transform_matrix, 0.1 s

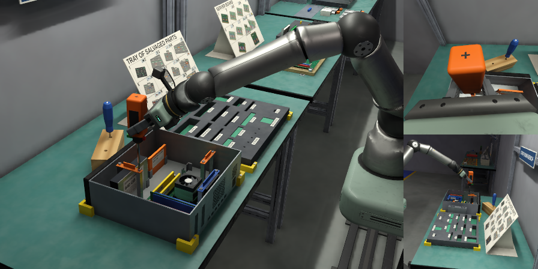R 662 390 246, 78 12 -61, 15 -99 0, 42. Base. Camera 93 1262 800, 35 -80 -49, -91 -42 3
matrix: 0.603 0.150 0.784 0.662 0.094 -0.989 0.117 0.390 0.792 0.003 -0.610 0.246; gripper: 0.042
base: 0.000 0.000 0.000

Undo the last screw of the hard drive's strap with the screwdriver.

matrix: 0.602 0.159 0.783 0.655 0.099 -0.987 0.124 0.390 0.792 0.003 -0.610 0.264; gripper: 0.032
